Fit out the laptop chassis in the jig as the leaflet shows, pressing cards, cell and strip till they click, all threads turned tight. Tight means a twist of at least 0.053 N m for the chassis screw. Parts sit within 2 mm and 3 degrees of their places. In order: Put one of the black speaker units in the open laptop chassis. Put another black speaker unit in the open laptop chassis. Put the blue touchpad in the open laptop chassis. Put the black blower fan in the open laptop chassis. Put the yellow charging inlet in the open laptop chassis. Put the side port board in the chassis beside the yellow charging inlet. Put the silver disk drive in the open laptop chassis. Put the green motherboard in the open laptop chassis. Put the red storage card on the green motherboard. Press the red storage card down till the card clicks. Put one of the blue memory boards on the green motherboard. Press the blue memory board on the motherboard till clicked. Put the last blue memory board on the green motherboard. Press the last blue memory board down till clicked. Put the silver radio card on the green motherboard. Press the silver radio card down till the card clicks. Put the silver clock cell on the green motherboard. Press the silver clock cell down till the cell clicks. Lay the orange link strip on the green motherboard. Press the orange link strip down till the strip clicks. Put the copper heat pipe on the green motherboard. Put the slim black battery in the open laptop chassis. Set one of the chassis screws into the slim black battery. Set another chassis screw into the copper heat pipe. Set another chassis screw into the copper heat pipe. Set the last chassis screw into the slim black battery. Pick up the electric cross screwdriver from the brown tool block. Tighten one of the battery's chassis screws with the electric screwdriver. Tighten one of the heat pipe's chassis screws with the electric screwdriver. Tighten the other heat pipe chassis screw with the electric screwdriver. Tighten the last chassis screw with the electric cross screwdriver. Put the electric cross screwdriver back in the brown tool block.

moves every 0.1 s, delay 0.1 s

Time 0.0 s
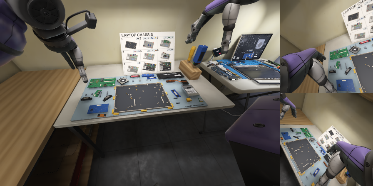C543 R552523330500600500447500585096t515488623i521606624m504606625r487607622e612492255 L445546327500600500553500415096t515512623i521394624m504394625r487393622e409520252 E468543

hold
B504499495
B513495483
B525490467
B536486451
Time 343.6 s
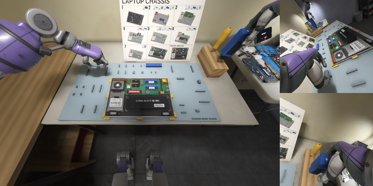C560 R609553346500600502549498587068t515505625i521588625m504588626r488589621e623524254 L451587332500600500402500482004t517467607i518439608m507457574r490460566e393549267 E500560

R489470487
R479481476
R474491470
R472496468e504496486
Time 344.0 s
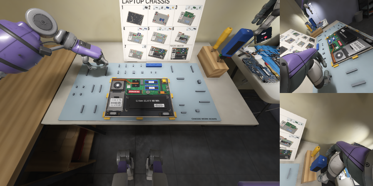C560 R603542339500600503549498587068t515505625i521588625m504588626r488589621e623521254 L451587332500600500402500482004t517467607i518439608m507457574r490460566e393549267 E500560

R472498468
R472499468
R474501471
R477501474
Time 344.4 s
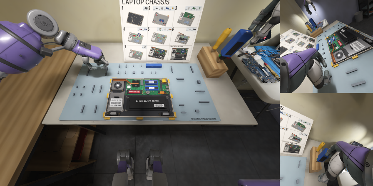C560 R592541327501600503549497587068t515505625i521588625m504588626r488589621e625521249 L451588332500600500402500482004t517467607i518439608m507457574r490460566e393549267 E500560

R483501480
R488501485
R493500492
R497500497
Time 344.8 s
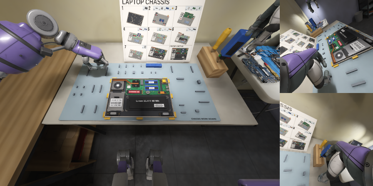C560 R585542319500600503549497587068t515505625i521588625m504588626r488589621e625521248 L451587332500600500402500482004t517467607i518439608m507457574r490460566e393549267 E500560

hold
hold
hold
hold
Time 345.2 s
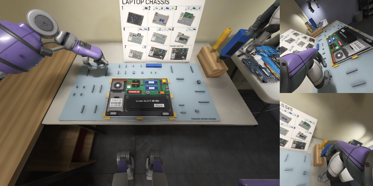C560 R585541318500600502549498587068t515505625i521588625m504588626r488589621e625521248 L451587332500600500402500482004t517467607i518439608m507457574r490460566e393549267 E500560

hold
hold
hold
hold
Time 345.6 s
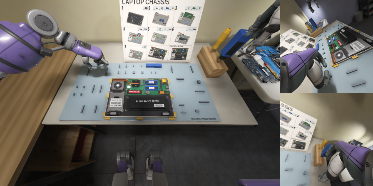C560 R585542318500600502549498587068t515505625i521588625m504588626r488589621e625521248 L451587332500600500402500482004t517467607i518439608m507457574r490460566e393549267 E500560

done
